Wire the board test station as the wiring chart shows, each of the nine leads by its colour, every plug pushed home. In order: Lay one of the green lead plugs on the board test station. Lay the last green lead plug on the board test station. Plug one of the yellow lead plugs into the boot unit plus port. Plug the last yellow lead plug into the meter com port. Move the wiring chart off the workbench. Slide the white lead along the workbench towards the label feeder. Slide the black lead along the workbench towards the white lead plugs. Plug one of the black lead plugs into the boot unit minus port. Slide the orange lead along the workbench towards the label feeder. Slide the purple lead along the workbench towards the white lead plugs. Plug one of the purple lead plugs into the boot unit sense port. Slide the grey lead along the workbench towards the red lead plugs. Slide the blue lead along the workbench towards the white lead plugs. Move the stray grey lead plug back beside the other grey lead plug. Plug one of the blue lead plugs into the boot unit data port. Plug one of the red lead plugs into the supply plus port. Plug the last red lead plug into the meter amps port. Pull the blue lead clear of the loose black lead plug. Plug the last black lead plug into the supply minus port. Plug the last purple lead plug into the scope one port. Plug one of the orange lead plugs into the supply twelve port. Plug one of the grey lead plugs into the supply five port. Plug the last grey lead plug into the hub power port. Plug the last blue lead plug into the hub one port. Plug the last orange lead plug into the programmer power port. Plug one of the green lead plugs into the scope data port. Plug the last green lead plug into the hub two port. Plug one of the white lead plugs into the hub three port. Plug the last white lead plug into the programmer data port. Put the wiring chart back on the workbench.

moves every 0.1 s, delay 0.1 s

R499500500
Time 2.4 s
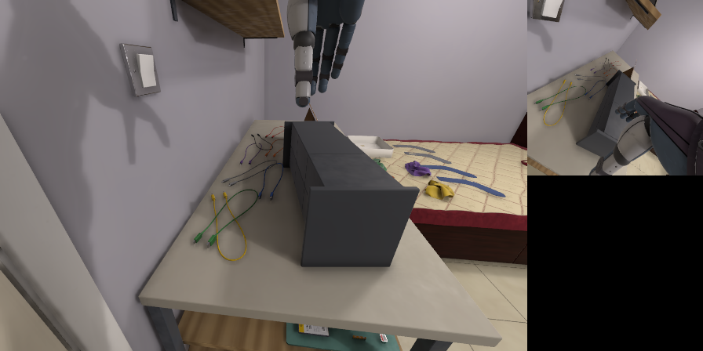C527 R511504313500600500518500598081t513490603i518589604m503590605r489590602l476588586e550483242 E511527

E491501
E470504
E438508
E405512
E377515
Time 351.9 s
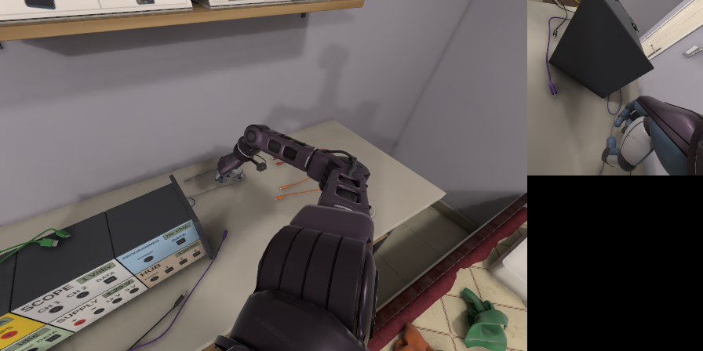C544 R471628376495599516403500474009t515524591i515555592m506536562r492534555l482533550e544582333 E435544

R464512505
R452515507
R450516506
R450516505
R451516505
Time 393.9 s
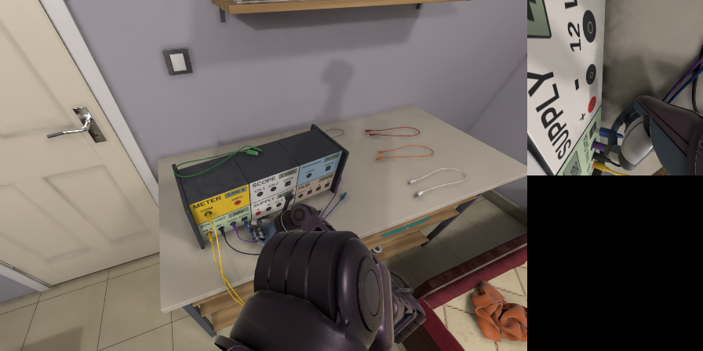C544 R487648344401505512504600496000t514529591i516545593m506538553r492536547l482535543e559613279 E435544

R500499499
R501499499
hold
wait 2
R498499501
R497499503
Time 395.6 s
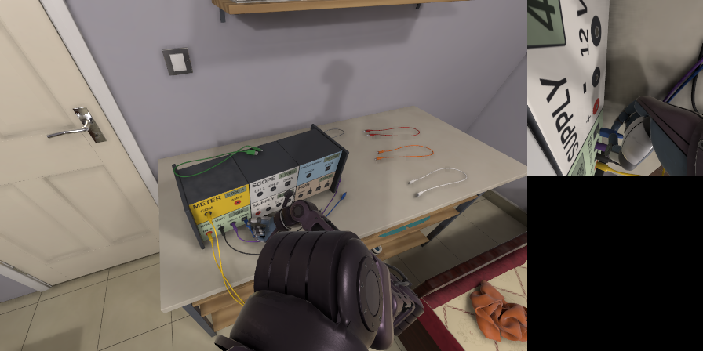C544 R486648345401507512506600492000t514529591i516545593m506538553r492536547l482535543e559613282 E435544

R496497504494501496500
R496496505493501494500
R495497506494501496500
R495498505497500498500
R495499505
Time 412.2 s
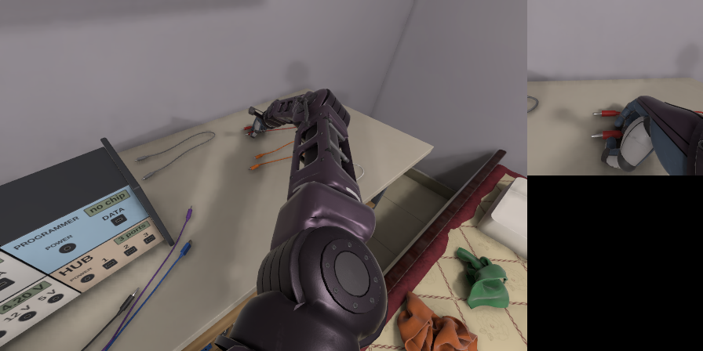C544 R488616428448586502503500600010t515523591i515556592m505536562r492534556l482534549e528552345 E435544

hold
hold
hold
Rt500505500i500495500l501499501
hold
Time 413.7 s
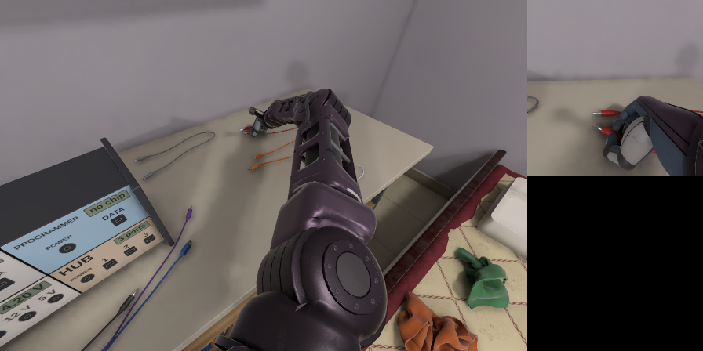C544 R488616428448586502503500600001t515528590i515547591m505536558r492533553l483533548e528552345 E435544

Rm500500497r500500498l500500498
hold
R500494498m500500497r500500498l500500498e498494500
R500487498e498487500
R499478497e499479500
R500472497m500501499r500501498l500501499e500474500
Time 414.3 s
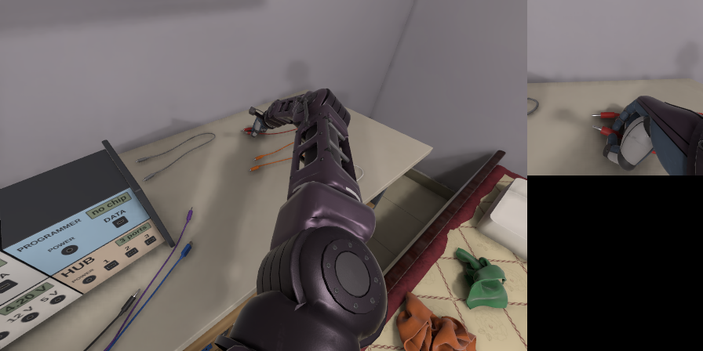C544 R488616428448586502503500600001t515528590i515547591m505536554r492533550l482533545e528552345 E435545

R500467497e501470500
R500467497e502471499
R499474498e501478500
R500478498e500481500
R500480498m500501499r499501499l500501499e500481500
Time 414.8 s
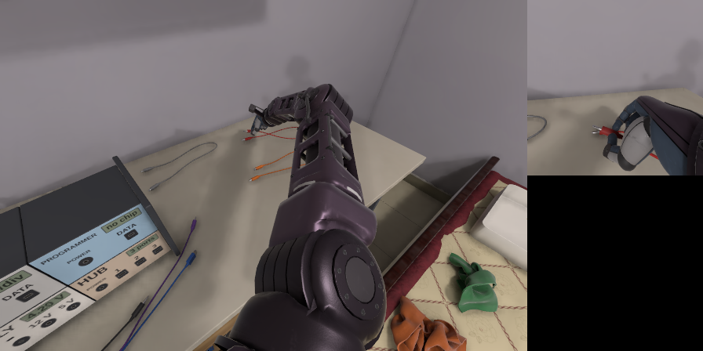C544 R488613428448586502503500600001t515528590i515547591m505537553r492534548l482534544e528549345 E435544

R499477497e500479500
R500479497e500481501
R500485498e498486501
Re498494501
Rr500501499
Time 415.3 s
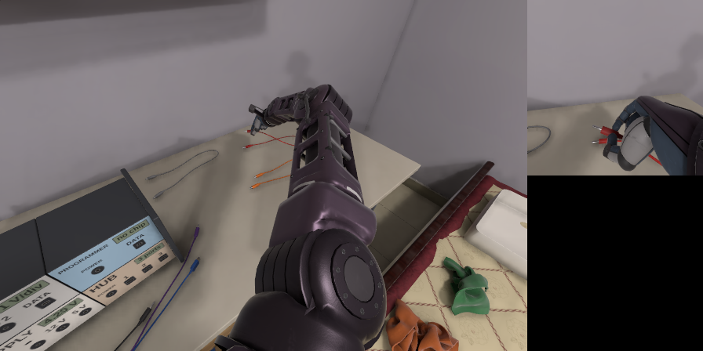C544 R488614428448585502503500600002t515528590i515547591m505538552r491535547l482535543e528550345 E435544

hold
hold
hold
hold
hold
Re503502500
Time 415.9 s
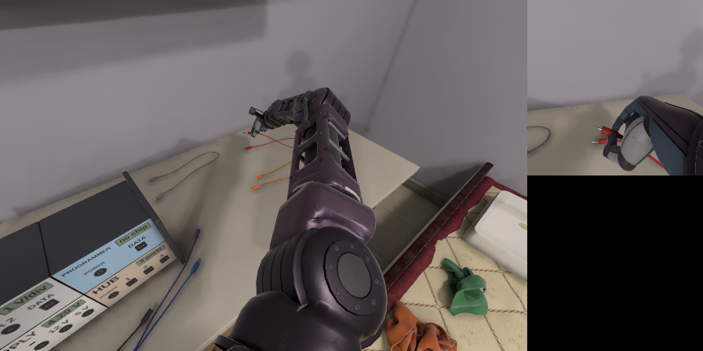C544 R488616428448586502503500600002t515528590i515547591m505538552r491536547l482535543e528551345 E435544

hold
hold
hold
hold
R499498497
R500499495
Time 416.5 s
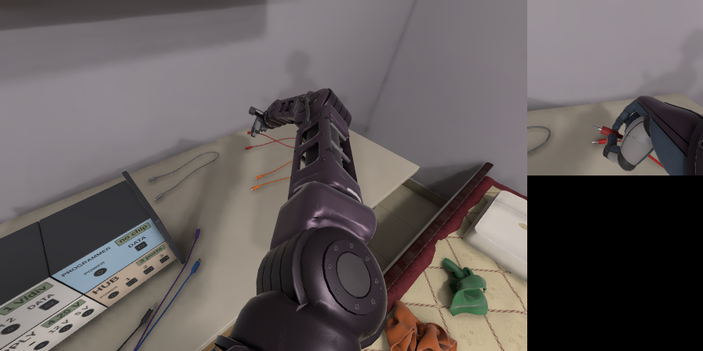C544 R488616428448586502503500600002t515528590i515547591m505538552r491536547l482535543e528552345 E435544

R500499493500499500500e508501499
R501500491500498500500e511503497
R500500490500498500500e513504497
R500501488500497500500e515504496
R500500487500497500500e517507495
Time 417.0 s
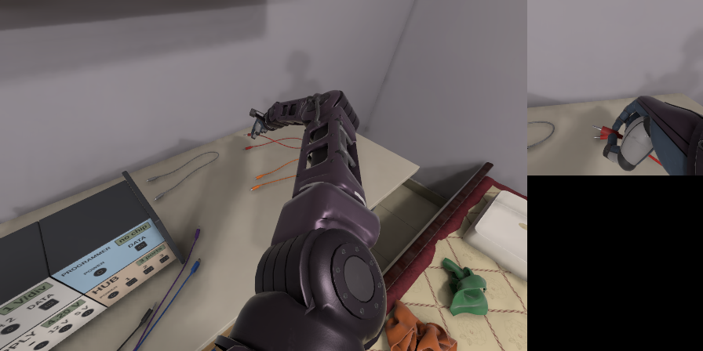C544 R489616425448586500500500600002t515528590i515547591m505538552r491536547l482535543e532552344 E435544

R500500487500497500500
R499501486499497500500
R498502484499496500500
R497504478500495500500
R495505468500493500500
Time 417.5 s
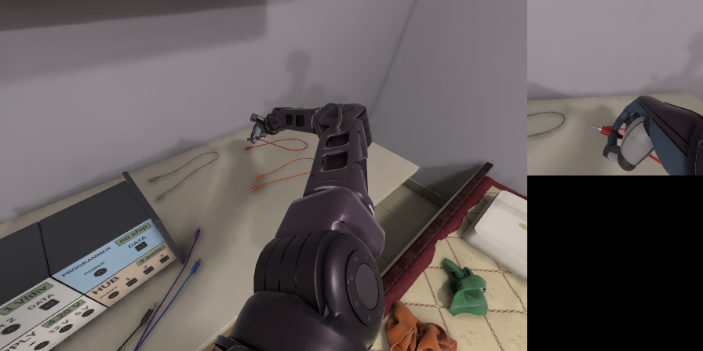C544 R488618419448586497495501600002t515528590i515547591m505538552r491536547l482535543e540556341 E435544

R493504461500492500500
R490502465501493500500t500508496i502491494e522530483
R488499477501497500500t500510495i502489493e511535485
R487496487500500500500t500509496r500501500e500538489
R487493493499503500500t500507497i501491495e493532493
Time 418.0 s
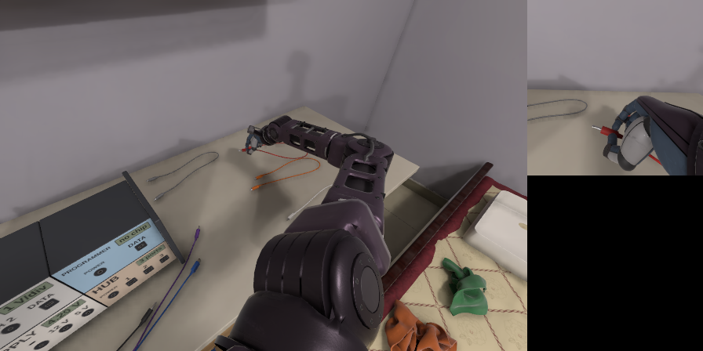C544 R484619405448585493486500599002t515528590i517547591m505538552r491536547l482535543e552571333 E435544

R488490497500505500500i500492495e489528495
R489487500500507500500t500508496e486524498
R491486503500508499500e485519499
R493487503500508499500e485514501
R495488503500507500500e488509501
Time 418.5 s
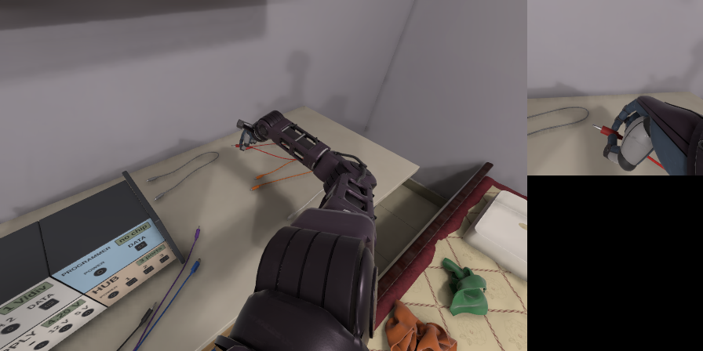C544 R479613405449586498497500600002t515528591i516547591m505538552r491536547l482535543e547584331 E435544

R496491502500505500500e492506501
R498494501500503500500
hold
hold
hold
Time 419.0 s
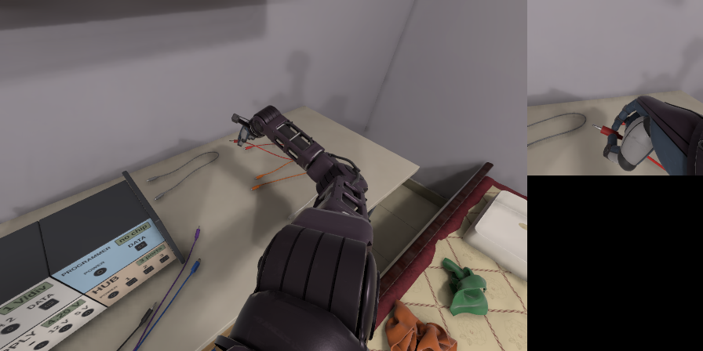C544 R478610407448586501503500600002t515528591i516547591m505538552r491536547l482535543e543587331 E435544

hold
hold
hold
R499500500
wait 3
B501502499
B503509495
B507521488
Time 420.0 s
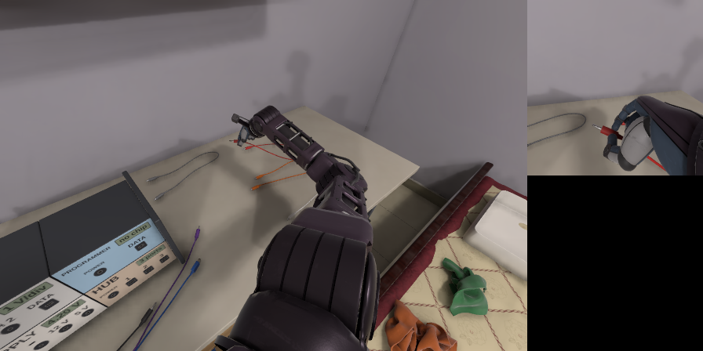C544 R478610407448586501503500600002t515528591i516547591m505538552r491536547l482535543e543586331 E435544

B512534481
B517546475
B520554471
B521558468
B522558467
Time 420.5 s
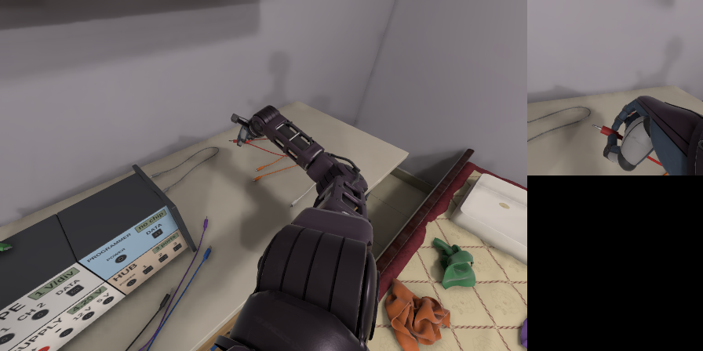C544 R478610406448586501503500600002t515528591i516547591m505538552r491536547l482535543e542587328 E435544

B521555469
B519550472
B515542477
B511530483
R501500500t502508496 B505516491
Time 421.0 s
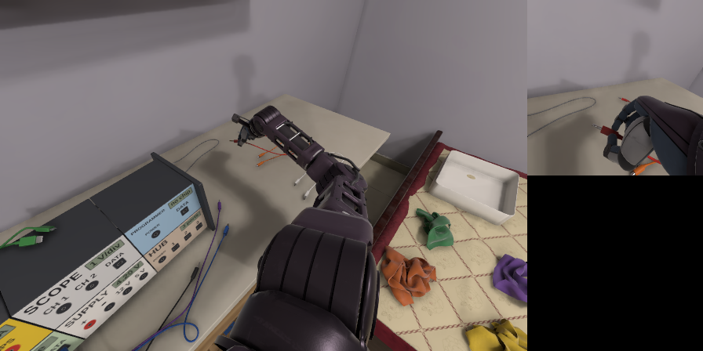C544 R478610407449586501503500600002t515528591i516547591m505538552r491536547l482535543e544586332 E435544

B502508496
B502513494
B504526486
B506540478
B508550473
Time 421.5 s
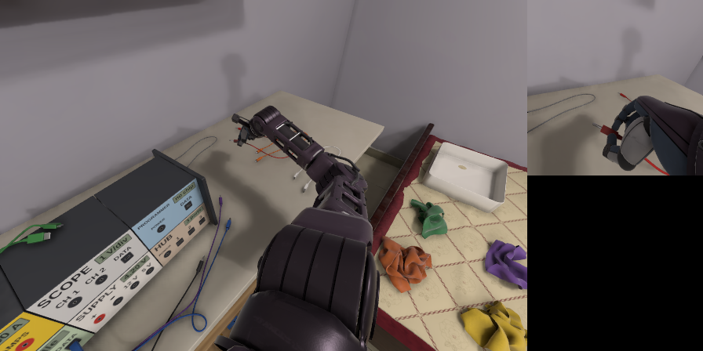C545 R478611406448586501503501600002t516528591i517547591m505538552r491536547l482535543e542586329 E435544

B509558469
B510562467
B510562467
B510557469
B509549473
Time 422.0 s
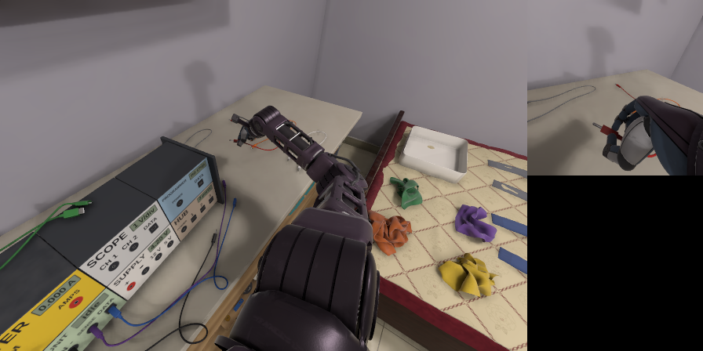C544 R478610407448586501503500600002t516528591i517546591m505538552r491536547l482535543e543587329 E435544

B506538479
B504526486
B502512493
B500509495
B498518491
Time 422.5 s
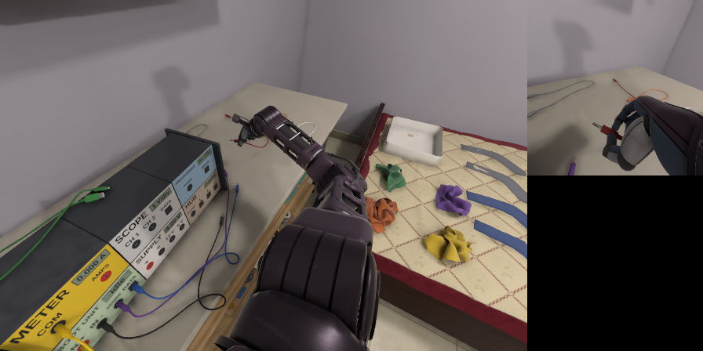C544 R478610407448586501503500600002t516528591i517546591m505538552r491536547l482535543e544586332 E435545

B498532483
B498545476
B498555472
B498562469
B499563468
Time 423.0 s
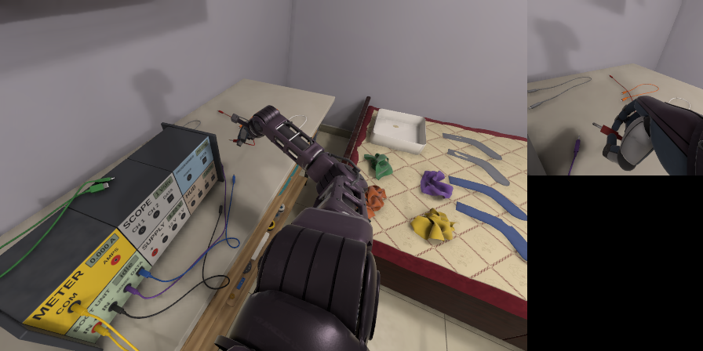C544 R478610406448586501503500600002t516528591i517546591m505538552r491536547l482535543e543587328 E435544

B499561468
B498555471
B498546476
B498535482
B499520490
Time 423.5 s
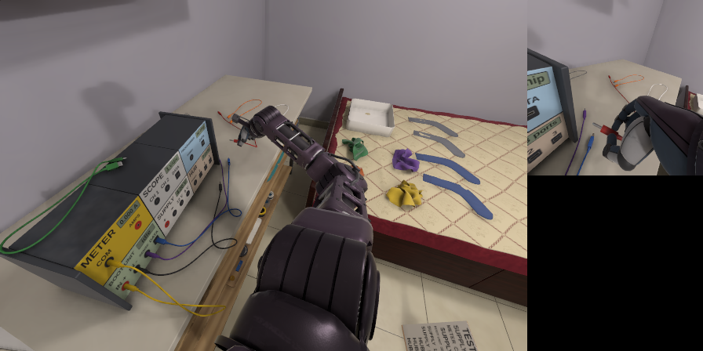C544 R478610407448586501503500600002t516528591i517546591m505538552r491536547l482535543e543587331 E435545

hold
hold
hold
hold
hold
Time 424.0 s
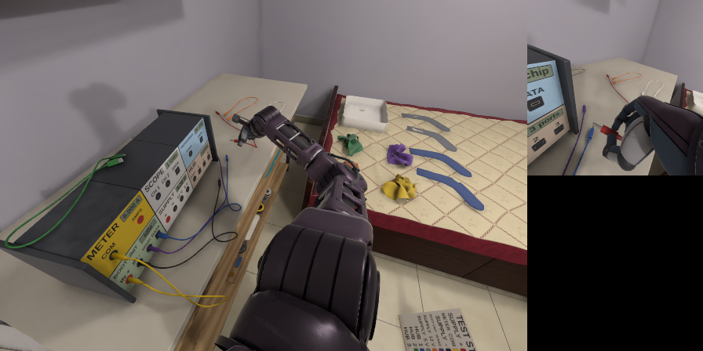C544 R478611407448586501503501600002t516528591i517546591m505538552r491536547l482535543e543586331 E435544

hold
hold
hold
hold
hold
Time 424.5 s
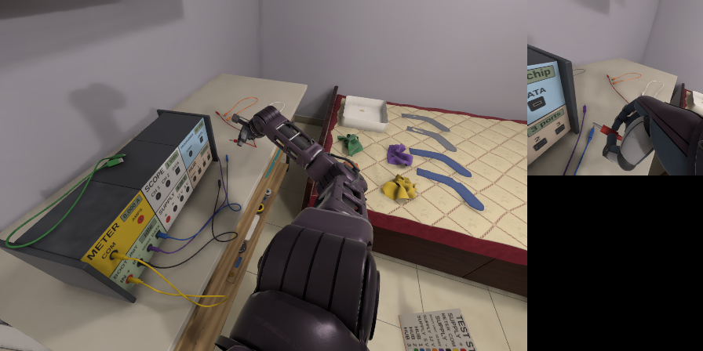C544 R478610407448586501503500600002t516528591i517546591m505538552r491536547l482535543e543586331 E435544

R492503479496501500500
R484507459491503500500
R479509447488504500500t501509495e504511491
R478508446486505501500t501511494i501491494e507498497
R478509446485505501500t501513493i501489493e511484503
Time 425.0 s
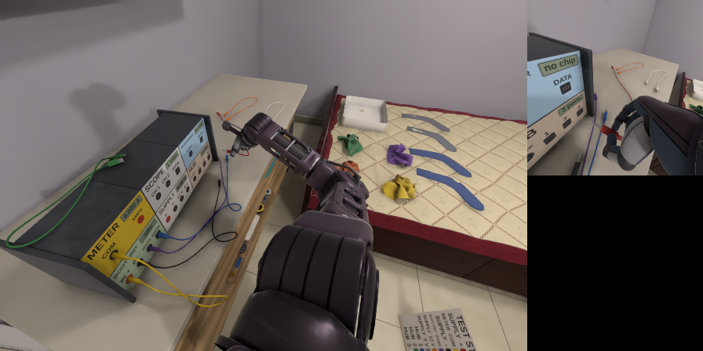C544 R472613392448585494507512599002t516528591i517546591m505538552r491536547l482535543e544590329 E435544

R479509446484505501500t502515492i502488492e511474509
R479509446484504501500t502517490i502486490e507470512
R478509446483505502500t502518489i502485489e502467514
R478510446483505502500e497466515
R478510446483505502500t502519488e491473514
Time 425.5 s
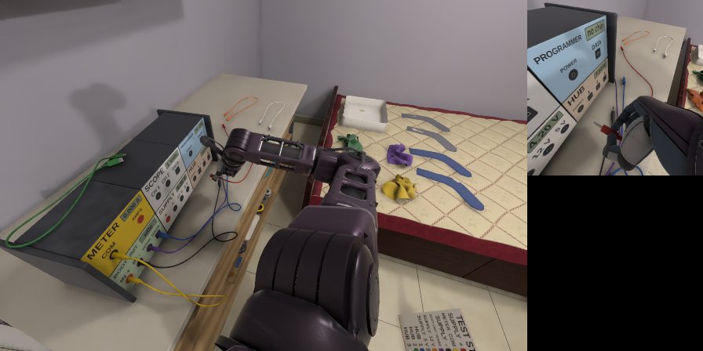C544 R462617366444580477515537592002t516528591i516546591m505538552r491536547l482535543e548579333 E435544

R478511446484505502500
R477512447484505503500
R476515450486504503500
R475517456488503502500e479526500
R476521471491502501500e479528498
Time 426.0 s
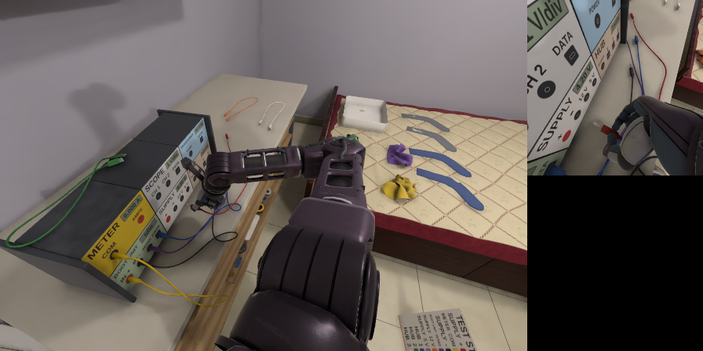C544 R451623340439570463520559578001t515528591i516546591m505538552r491536547l482535543e542574338 E435544

R479522487495501501500e481520499
R487516497e489510500
hold
R500501499t502517489i503486490
Rt502512493i502490494l500501499
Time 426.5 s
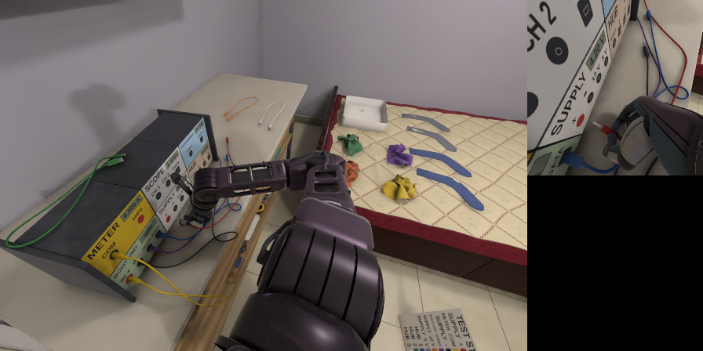C544 R444630335438567460521564574001t516528591i516547591m505538552r491536547l482535543e534583337 E435544

Rt501508495i501493496
hold
R497500500
R493500499l500500501
R489500499
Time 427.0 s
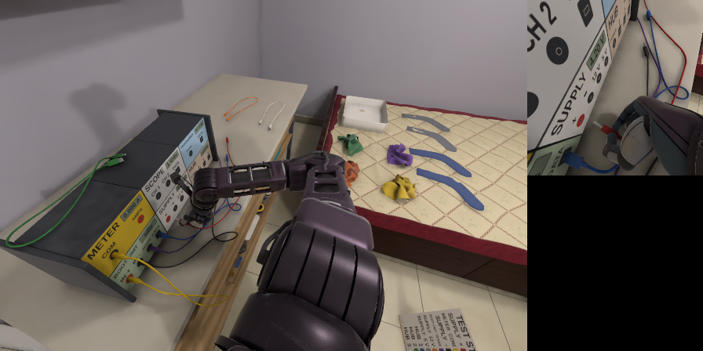C544 R443630335438567460520564574002t516528590i516547591m505538552r491537547l481536542e533584337 E435544

R488500499e489506500
R491501499e492502501
R496500499500501500500
hold
R500499499
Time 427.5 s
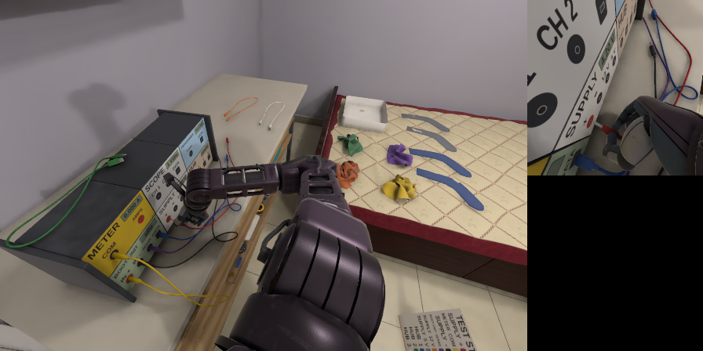C544 R440631335437567460521564574002t516528590i516547591m505538552r491537547l481536543e530586337 E435544

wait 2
R498500499
R497500499
R495500499
R495500499e496497502
R496500499e496494504
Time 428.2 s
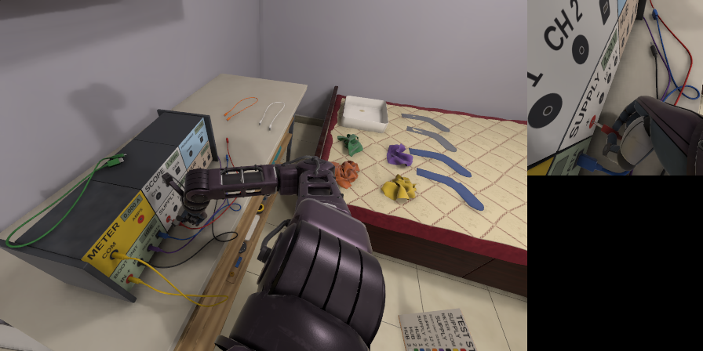C544 R439631335437567460521564574002t516528590i516547591m505538552r491537547l481536543e529586337 E435544

R497499501500500500500e498493504
R498499503
R498498504
R498498503500501500500
hold
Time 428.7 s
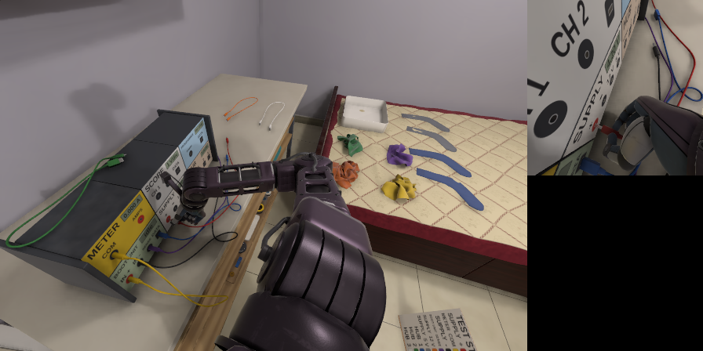C544 R438631336437567460521564574002t515528590i515547591m505538552r491537547l481536543e528585338 E435544

R499500500t500510495i502491494
Rt501511494i503489492
Rt501513493i503487491
hold
R499500499500500499500i503488492
